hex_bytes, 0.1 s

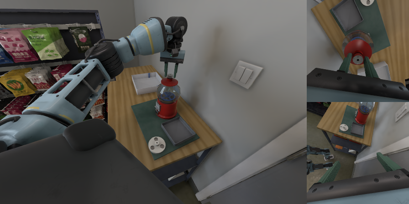R 288 155 -36, -15 78 61, 66 -38 65, 110. L 92 242 519, 0 100 1, -95 0 30, 37. Base. Head 39 40. Camera 1370, 0 64 77, 100 0 0

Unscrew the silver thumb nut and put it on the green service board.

8008008008008008000008008008007FA808A2BA99800800800800800
